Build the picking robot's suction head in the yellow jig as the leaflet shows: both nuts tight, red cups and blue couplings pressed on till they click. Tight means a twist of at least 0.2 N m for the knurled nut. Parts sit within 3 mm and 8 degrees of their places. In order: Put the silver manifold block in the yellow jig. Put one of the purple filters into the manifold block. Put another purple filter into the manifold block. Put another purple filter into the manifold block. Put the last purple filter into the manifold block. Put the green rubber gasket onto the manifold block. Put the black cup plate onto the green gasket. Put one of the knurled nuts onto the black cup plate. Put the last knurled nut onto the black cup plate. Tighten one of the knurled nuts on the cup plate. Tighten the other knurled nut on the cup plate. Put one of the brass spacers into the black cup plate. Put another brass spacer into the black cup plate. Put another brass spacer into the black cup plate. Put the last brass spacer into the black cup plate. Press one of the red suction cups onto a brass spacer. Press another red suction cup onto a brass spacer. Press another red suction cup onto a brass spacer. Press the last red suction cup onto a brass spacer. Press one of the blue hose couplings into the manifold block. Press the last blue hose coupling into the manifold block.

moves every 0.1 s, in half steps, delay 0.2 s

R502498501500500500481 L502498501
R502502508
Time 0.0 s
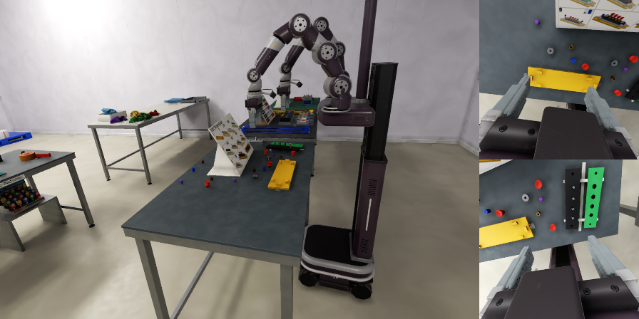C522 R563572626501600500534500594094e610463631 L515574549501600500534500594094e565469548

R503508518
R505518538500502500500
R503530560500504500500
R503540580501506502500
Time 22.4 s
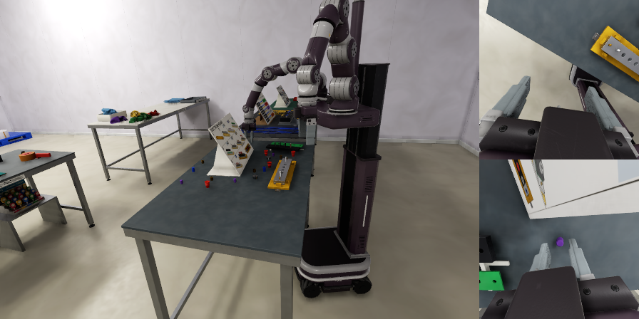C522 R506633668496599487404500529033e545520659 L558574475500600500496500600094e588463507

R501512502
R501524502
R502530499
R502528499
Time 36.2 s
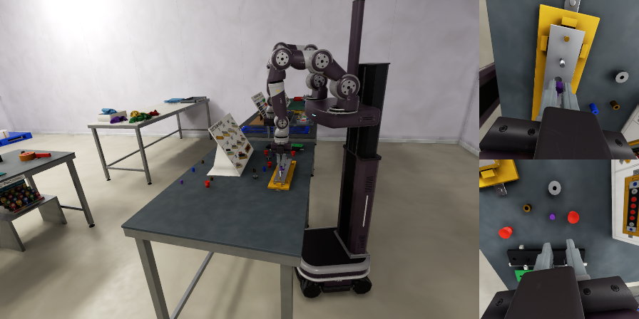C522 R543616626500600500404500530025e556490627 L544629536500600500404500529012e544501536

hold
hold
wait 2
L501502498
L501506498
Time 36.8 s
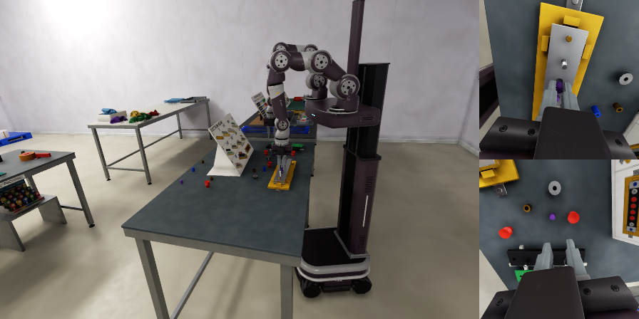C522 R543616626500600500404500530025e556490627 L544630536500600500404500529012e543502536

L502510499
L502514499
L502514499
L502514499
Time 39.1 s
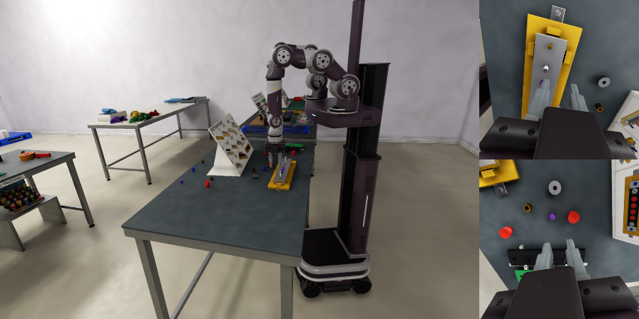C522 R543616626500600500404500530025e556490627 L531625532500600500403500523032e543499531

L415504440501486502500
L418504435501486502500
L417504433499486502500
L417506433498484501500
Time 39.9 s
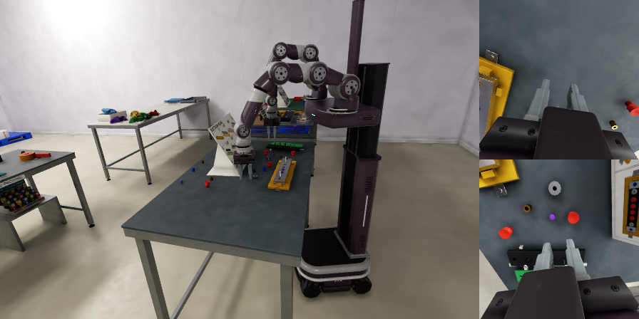C522 R543616626500600500404500530025e556489627 L494628506501600501400501501032e537518515

L472502477499496502500
L489500491499498502500
L498498499
hold
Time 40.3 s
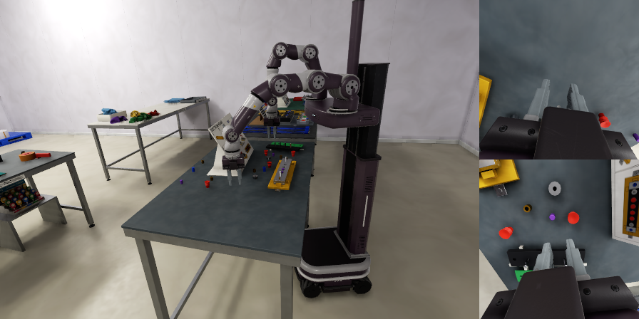C522 R543616626500600500404500530025e556489627 L485629499501600501400501496032e536526512

hold
hold
hold
B500501499
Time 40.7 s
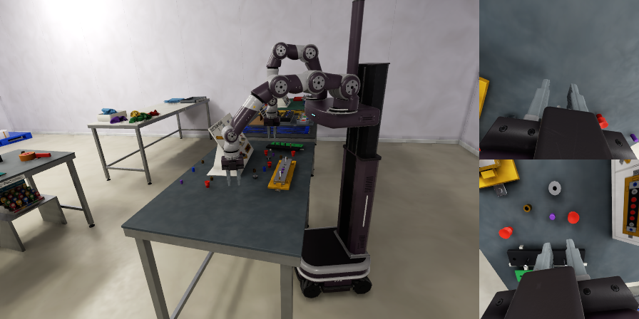C522 R543616626500600500404500530025e556489627 L485629499500600501400500496032e536526513

B504505492
L502498499 B511513480
B520522465
B527531452
B534538441
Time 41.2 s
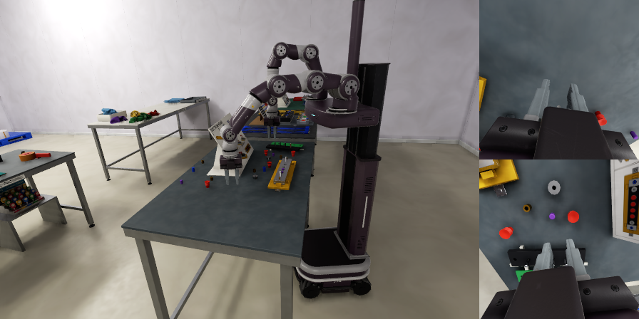C522 R542616626500600500406500533025e554490625 L480628501500600500400500500032e528526512

B539543432
B542545427
B543546426
B543545426
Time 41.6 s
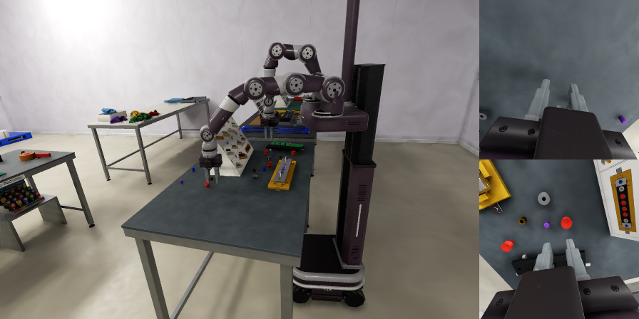C522 R536616623500600500413500550025e548490621 L452629511500600501402500518032e501526515

B540542431
B535538438
B529533449
B522525461
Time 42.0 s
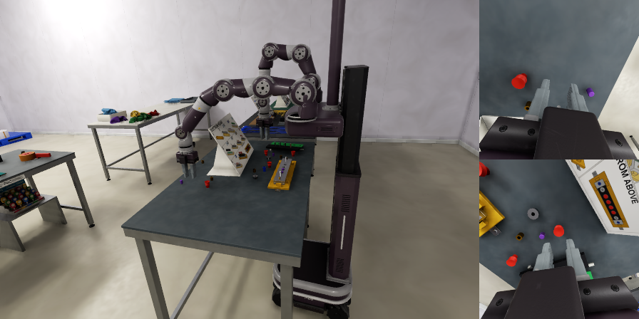C522 R529616623501600500425500567025e541490618 L424629531501600501407500538032e474526523

B513515476
B505506490
hold
hold
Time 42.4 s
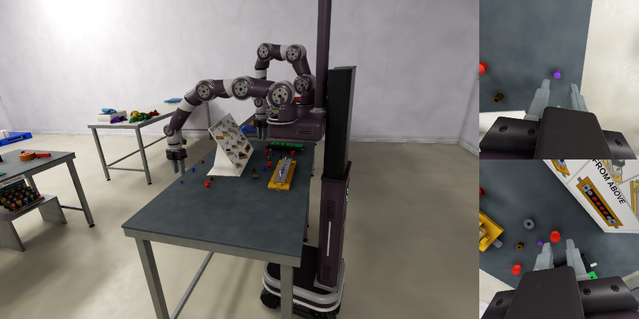C522 R526616623501600500433500574025e538489617 L412629542501600500412500547032e463525528

hold
hold
hold
hold
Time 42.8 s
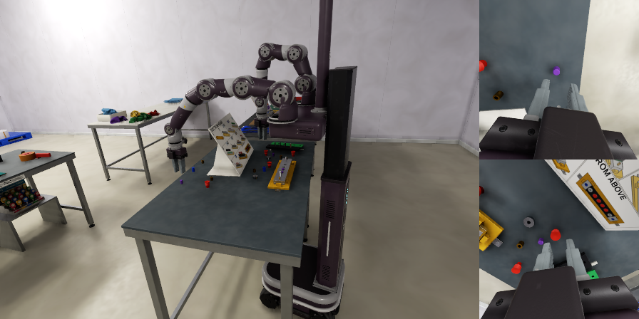C522 R527616623500600500432500574025e538490617 L413628542500600500412500547032e464526528

hold
L504498499
L503508497
L504520493
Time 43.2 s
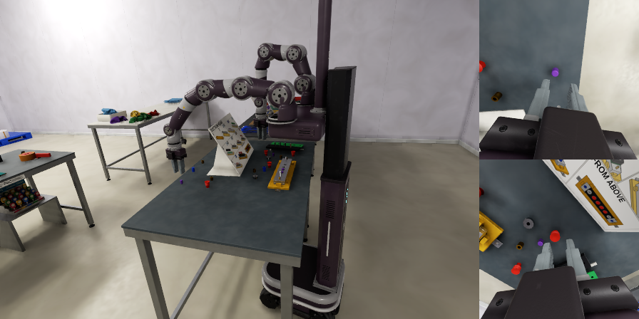C522 R526616623500600500432500574025e538489617 L412629542500600500412500547032e464526528

L507536488
L508546485
L507542489
L505528494
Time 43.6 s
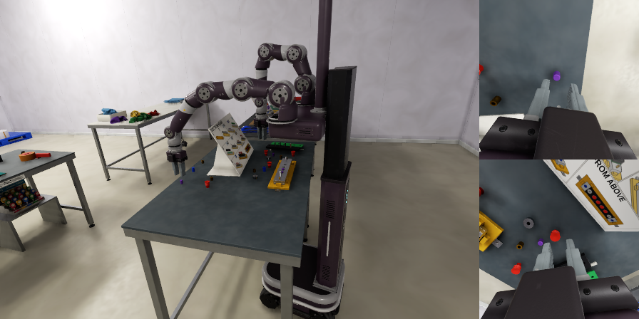C522 R526616623500600500433500574025e538489617 L413635540501600500412500547032e463531527

hold
L504502499
hold
hold
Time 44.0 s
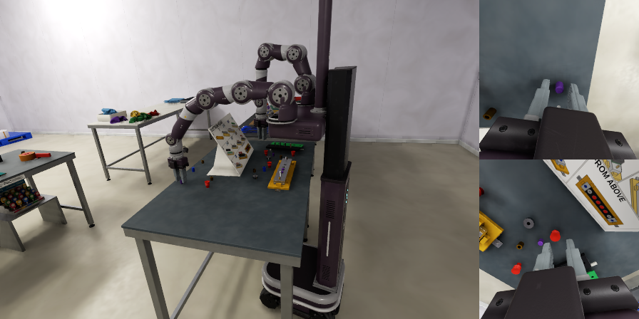C522 R526616623500600500433500574025e538489617 L414640539501600500412500547032e463535527

L502498499500500500467
hold
hold
hold
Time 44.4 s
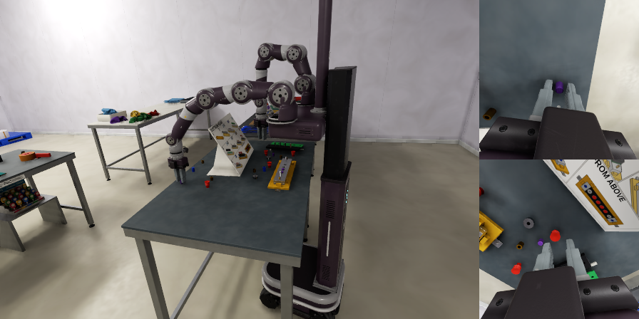C522 R526616623500600500433500574025e538489617 L414640539501600500412500547012e463535527

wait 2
L502486499
L502470499
L502448501
L502436501
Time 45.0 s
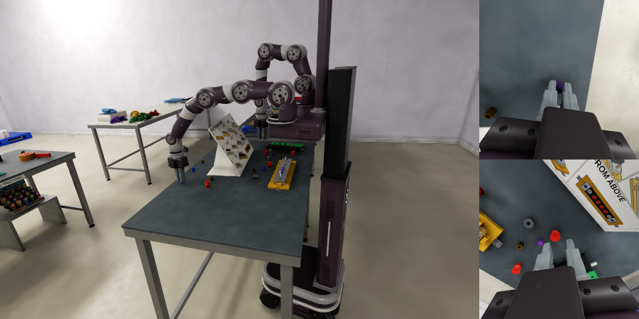C522 R526616623500600500433500574025e538489617 L414637539500600500412500547012e463532527

L502442499
L504460499
L502480499
hold
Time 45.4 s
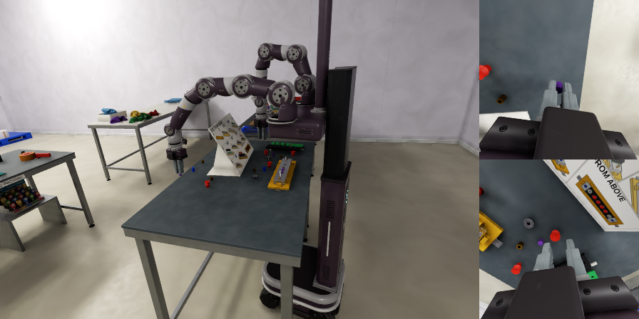C522 R527616623500600500433500574025e538490617 L414626539500600501412500547012e464522526

L502498499
hold
hold
hold
hold
